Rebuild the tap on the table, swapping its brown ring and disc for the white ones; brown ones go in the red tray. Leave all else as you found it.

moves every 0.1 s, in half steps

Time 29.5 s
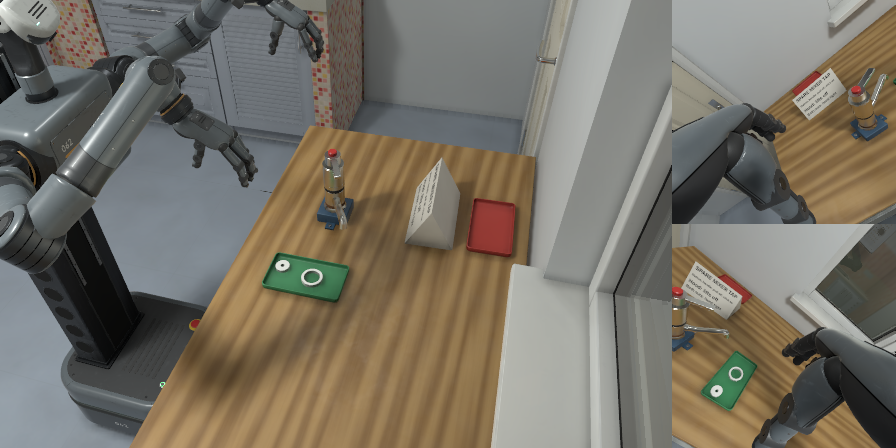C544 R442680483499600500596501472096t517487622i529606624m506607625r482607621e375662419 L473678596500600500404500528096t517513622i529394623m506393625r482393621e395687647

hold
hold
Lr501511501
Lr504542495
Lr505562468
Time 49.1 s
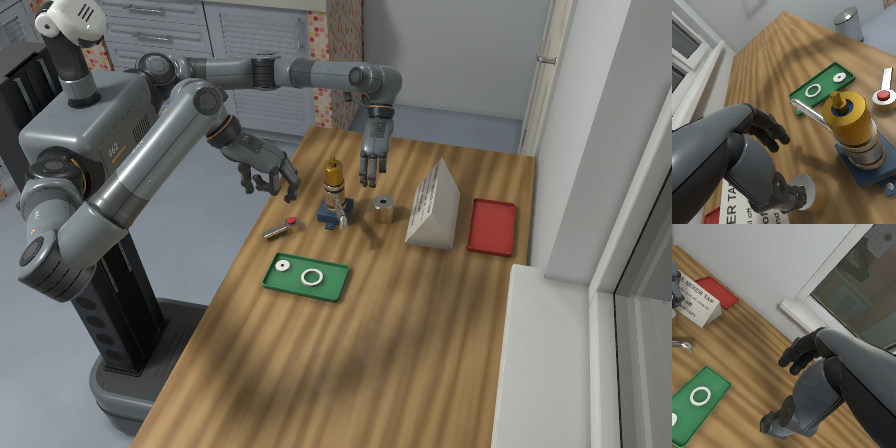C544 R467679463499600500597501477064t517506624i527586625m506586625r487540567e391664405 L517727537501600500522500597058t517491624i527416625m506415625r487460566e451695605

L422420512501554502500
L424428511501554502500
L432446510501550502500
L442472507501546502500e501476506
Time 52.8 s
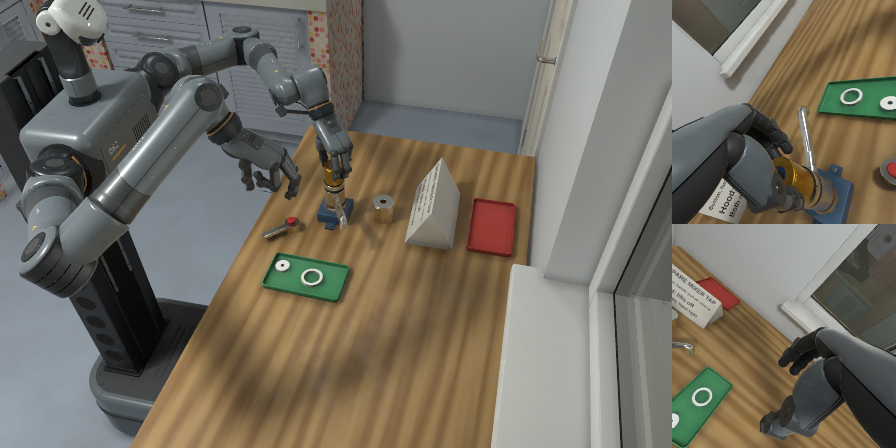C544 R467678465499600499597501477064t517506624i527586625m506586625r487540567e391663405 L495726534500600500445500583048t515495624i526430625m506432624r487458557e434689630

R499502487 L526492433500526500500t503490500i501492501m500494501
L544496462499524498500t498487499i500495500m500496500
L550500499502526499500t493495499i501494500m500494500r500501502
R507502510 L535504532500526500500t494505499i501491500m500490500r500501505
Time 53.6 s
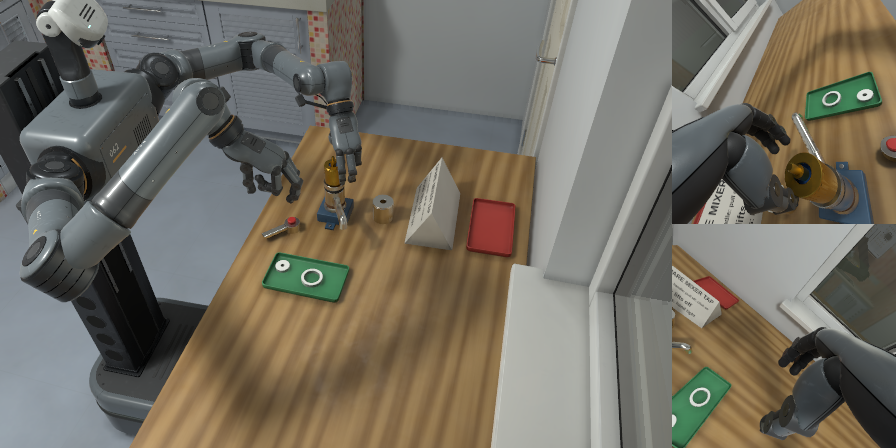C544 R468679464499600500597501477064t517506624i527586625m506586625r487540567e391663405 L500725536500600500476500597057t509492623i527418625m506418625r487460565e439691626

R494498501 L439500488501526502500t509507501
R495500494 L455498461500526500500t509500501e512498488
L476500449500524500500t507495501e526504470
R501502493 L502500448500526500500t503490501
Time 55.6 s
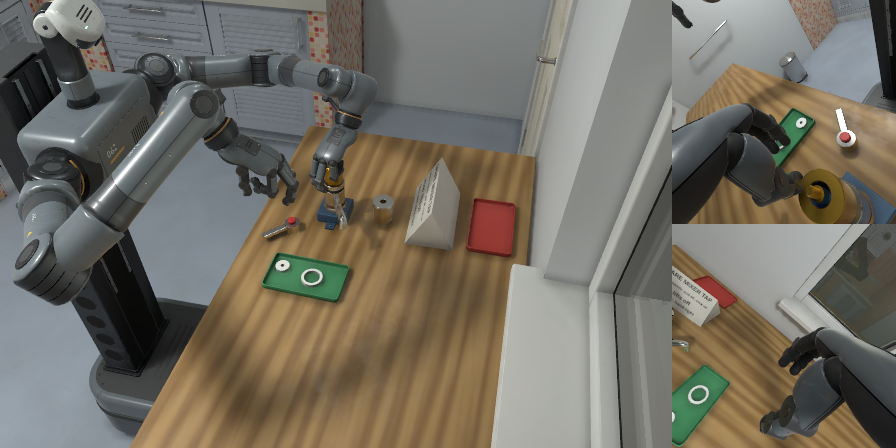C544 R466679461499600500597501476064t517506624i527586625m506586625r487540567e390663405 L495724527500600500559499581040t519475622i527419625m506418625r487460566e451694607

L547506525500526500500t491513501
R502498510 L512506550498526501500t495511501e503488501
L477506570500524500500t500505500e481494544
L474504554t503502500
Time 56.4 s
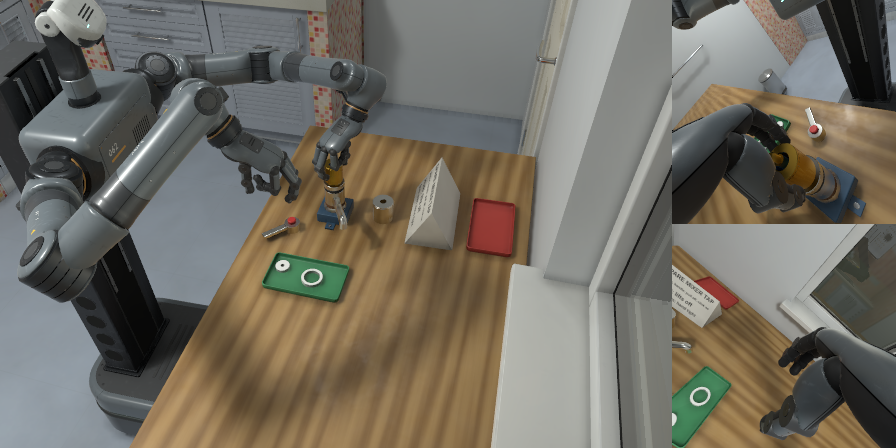C544 R467679463499600500597501477064t517506624i527586625m506586625r487540567e391663405 L496726540500600500572500569053t517488623i527419625m506418625r487460566e450692610

R498500501 L466494498
L440492495
L441494481
L455496461t501491501
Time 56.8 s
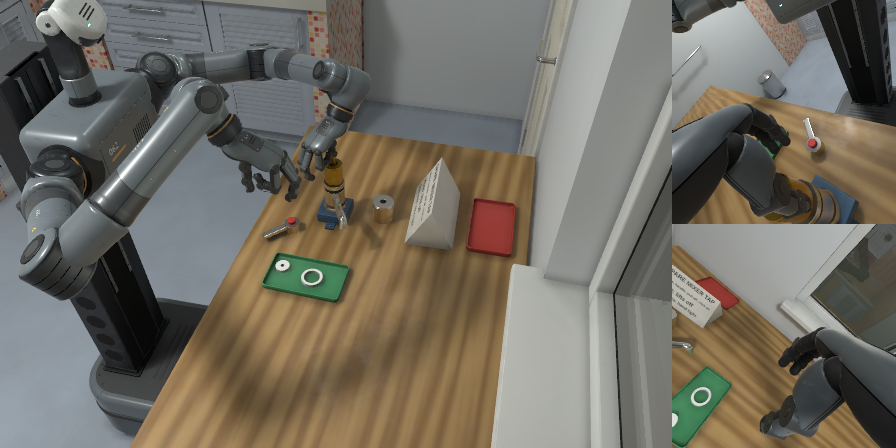C544 R467679464499600499597501477064t517506624i527586625m506586625r487540567e391663405 L486725538500600500572500569062t520498623i527419625m506418625r487460566e447693614

L482496447t498487501
L506496442t494486500
R503502492 L532498454t491490500
R506504493 L551502476t489499499
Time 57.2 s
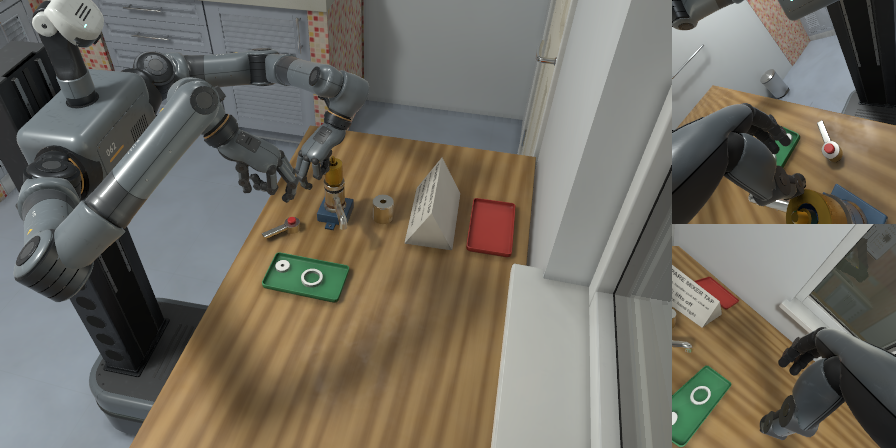C544 R466678463499600500597501477064t517506624i527586625m506586625r487540567e391663405 L487724528500600500572500569041t521476623i527419625m506418625r487460566e450694608

L553506509t489506500
R503500507 L539506537t492510500
R501498511 L514502553t496512500
R500498509 L490500553t501512500e482492542
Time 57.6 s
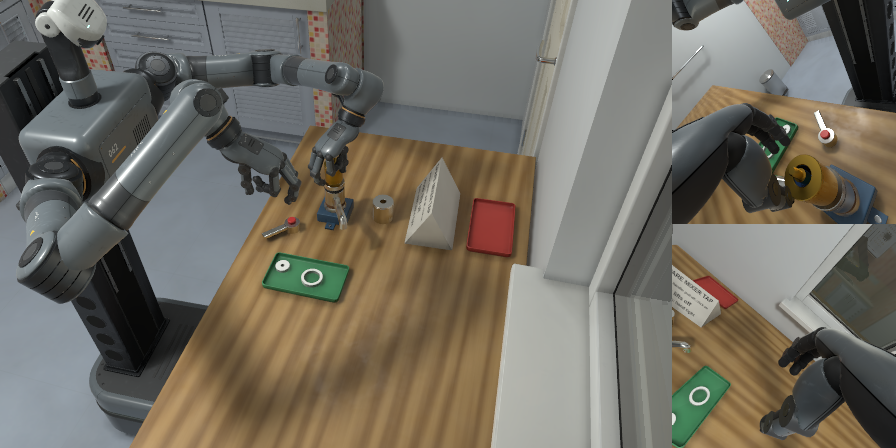C544 R467679463499600500597501476064t517506624i527586625m506586625r487540567e390663405 L494724533500600500573500568049t505484622i527419625m506418625r487460566e451693606

L468502539t506507501
L451500518t510499502
R494496501 L448498489t513493502
R494498496 L454498462t512487501
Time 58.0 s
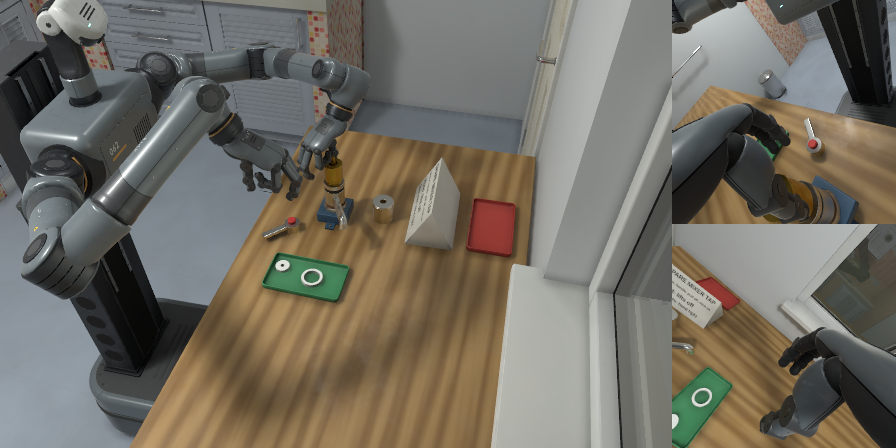C544 R468679465499600499597501477064t517506624i527586625m506586625r487540567e392663405 L487725539500600500572500569067t515502623i527419625m506418625r487460566e447693614

R496500491 L453498456t507483500
R499502487 L458500458t500482500
L504502443t498491500
L556500434t496500500
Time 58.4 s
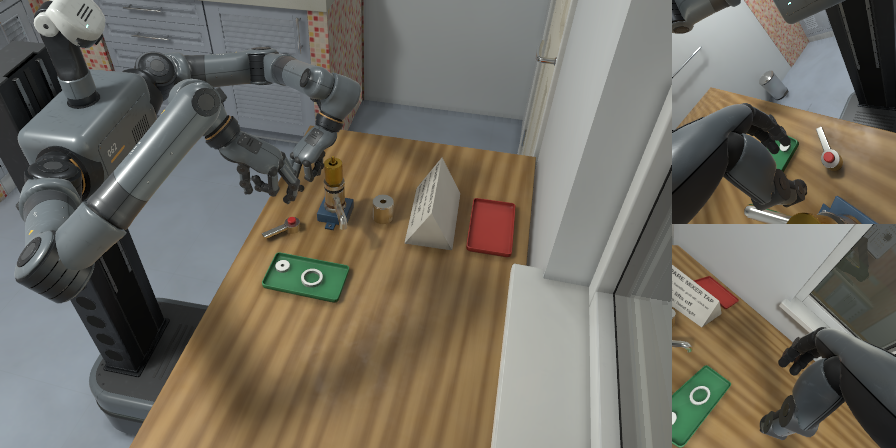C544 R467679463499600500597501477064t517506624i527586625m506586625r487540567e390663405 L481724528500600500572500569049t521484623i527419625m506418625r487460566e449694611

R502500504 L591500473t496504500
R503502501 L599500527
L555504576e496486520
R499496507 L503506598
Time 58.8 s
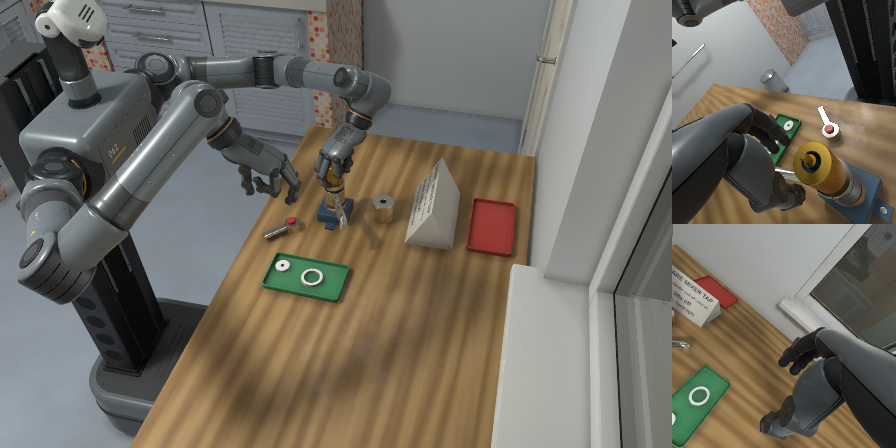C544 R467679462499600500597501477064t517506624i527586625m506586625r487540567e391664405 L497725534499600500573500569052t517487623i527419625m506418625r487460566e453692602

L485506571
R499498503 L492500526
R501502493 L500500496
hold
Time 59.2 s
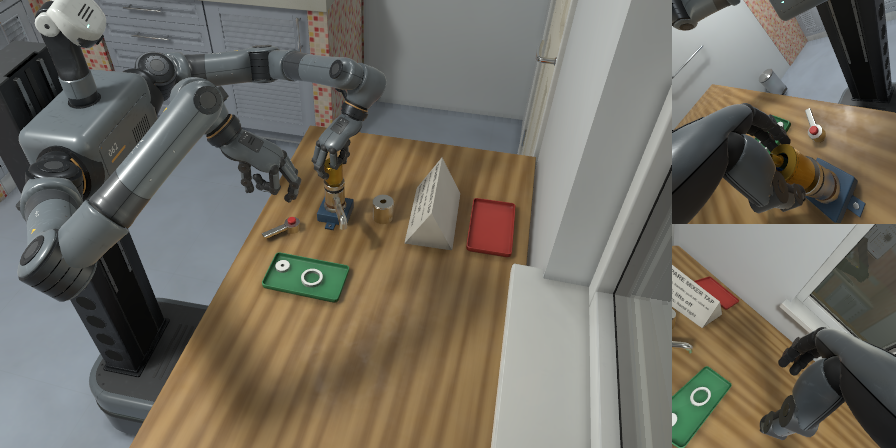C544 R467679463499600500597501477064t517506624i527586625m506586625r487540567e391664405 L496726540500600500572500569052t517488623i527419625m506418625r487460566e450692610

Lt500497500i500503500m500503500
L499500503500494500500t500491500i499508500m500508500
L499500503500488500500t500488500i499512500m500512500
R498500501 L499500503500486500500t500493501i499513500m500512500
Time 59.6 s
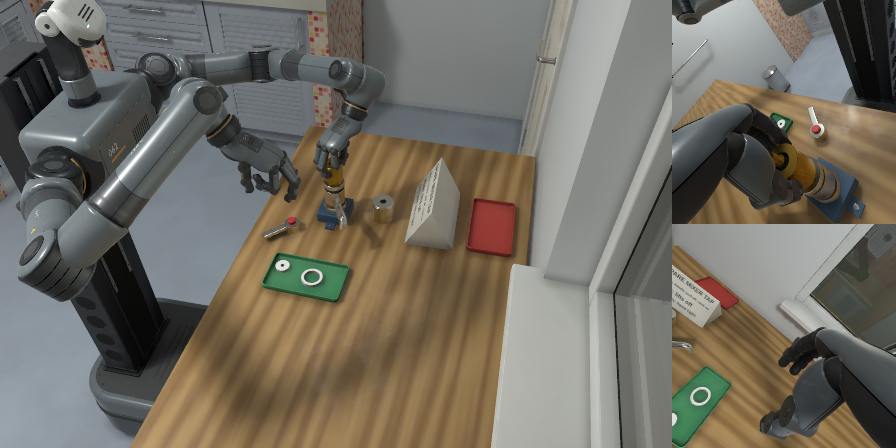C544 R467678463499600500597501477064t517506624i527586625m506586625r487540567e391664405 L496726540500600500569500573039t516482624i526426625m506427625r487460566e450692610

L499500498500484500500t501497499i500503499m500501499
L500500500500470500500t502485497i500507498m500504498r500500498
L501500502500454500500t503473493i499511496m500508496r500500497
L501500502500432500500t503470492i499514496m500510496r500500497
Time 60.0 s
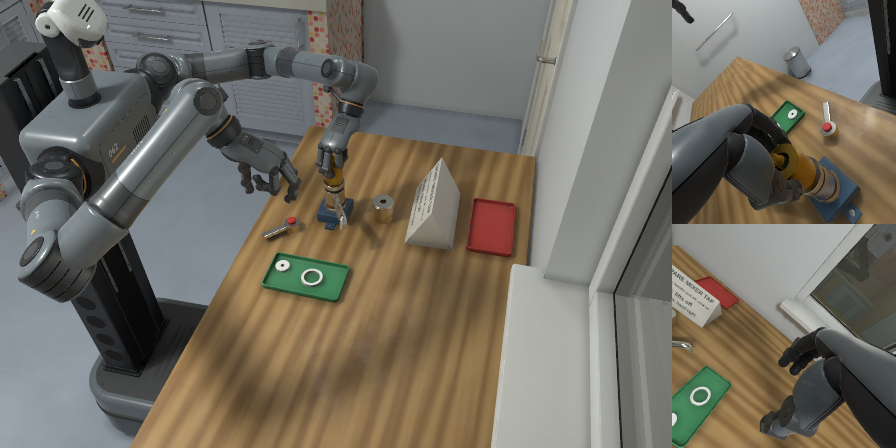C544 R467679463499600500597501477064t517506624i527586625m506586625r487540567e391664405 L496726540500600500546500589037t516481623i526426625m506428624r487460564e446692616

L500500500500414500500t504470492i499516496m500512496r500500497e455482565
L498498501500406500500r500500497
L498498501500406500500r500500497
L500500500498406501500r500500497
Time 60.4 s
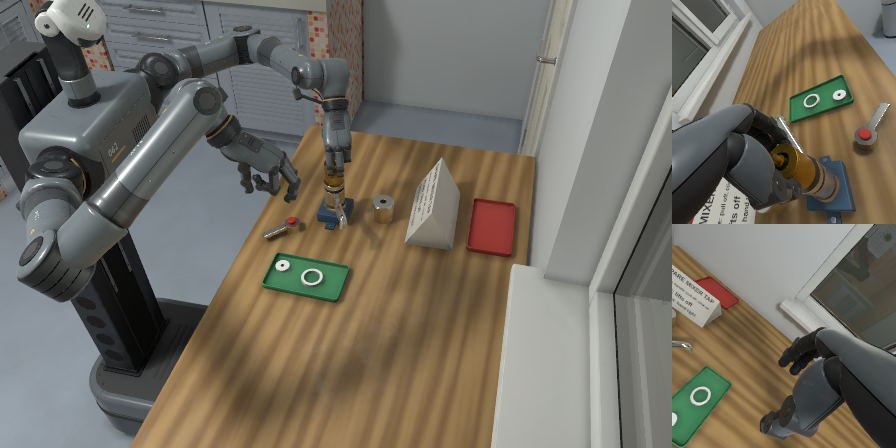C544 R467679463499600500597501477064t517506624i527586625m506586625r487540567e391663405 L496726540500600501479499598037t516481623i526427624m506428624r487460560e436688629

L498500501497406499500
L498500501499404498500r500499498
L499500498500404500500
L499500498500404500500
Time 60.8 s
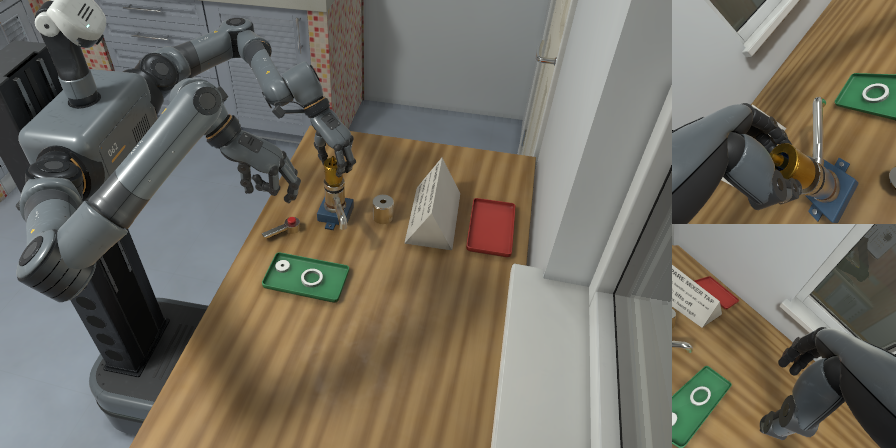C544 R467679463499600500597501477064t517506624i527586625m506586625r487540567e391663405 L495725540500600500420500560037t516480623i526426625m506428624r487459558e431685634

L500500500500408500500t505471492i499517496r500499499
L500500500500422500500
L500496500500438500500
L500484500500464500500
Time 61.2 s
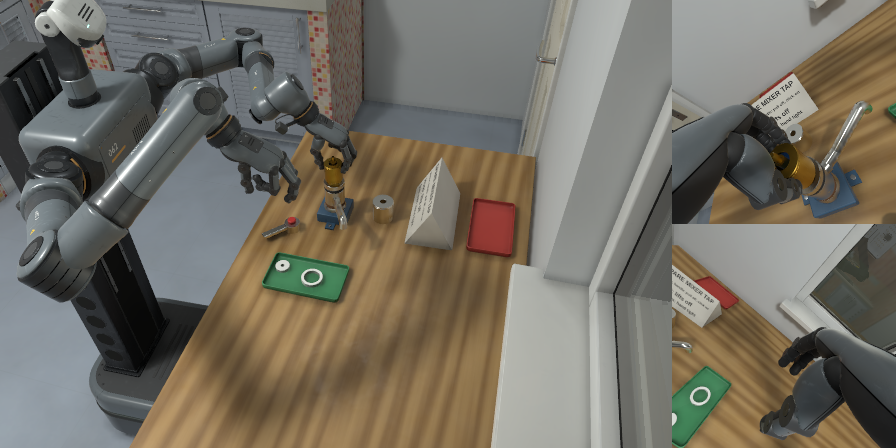C544 R467679463499600500597501477064t517506624i527586625m506586625r487540567e391663405 L495725540500600499401500512037t516480623i526426625m506428624r487458557e436690629

L500468500
L500450500
L500434500t503478495i499513498m500509498r500499499
L500428500t503477494i499514497
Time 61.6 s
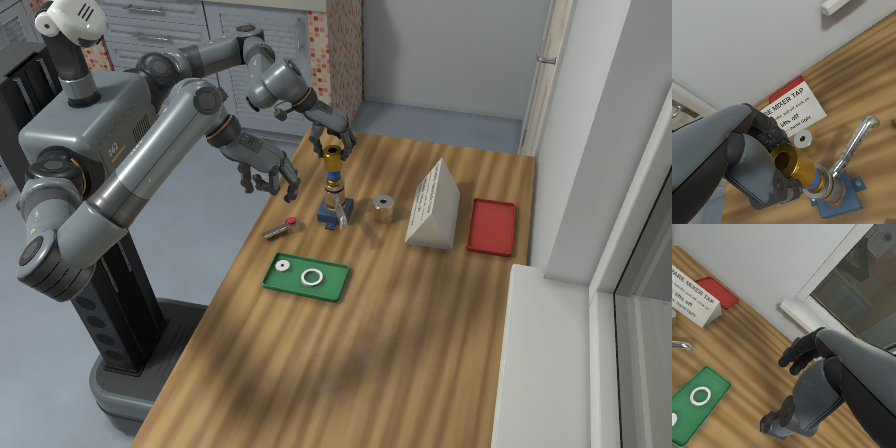C544 R467679463499600500597501477064t517506624i527586625m506586625r487540567e391663405 L496713540500600499401500510037t517481623i526426625m506428624r486457557e438687627

L498430501502502499500t504474493i499516497m500511497
L498438505502512499500t504471492i499517496m500512496
L496450515501526502500
L492478535501538502500t503471492
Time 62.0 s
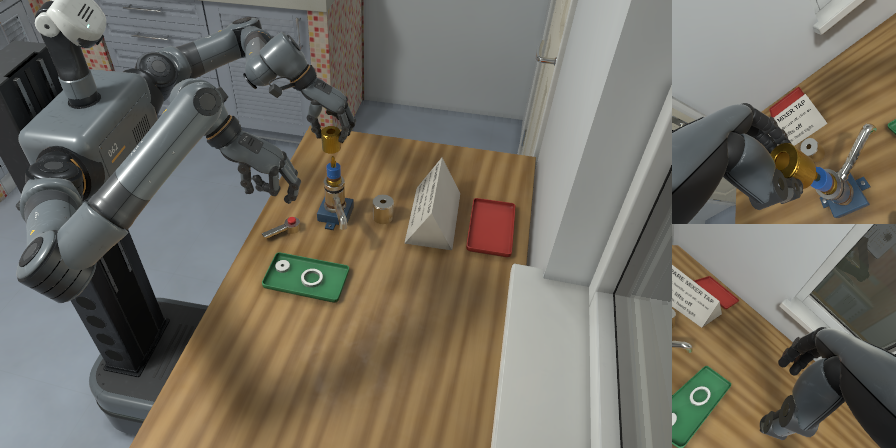C544 R467679463499600500597501477064t517506624i527586625m506586625r487540567e391663405 L495702542500600500403500523037t517480623i526426625m506428624r486457556e438682628

L487508557500546500500e423472567
L482534575498554501500e394454576
L479550583498558501500e382430564
L480564580500560500500e391410540
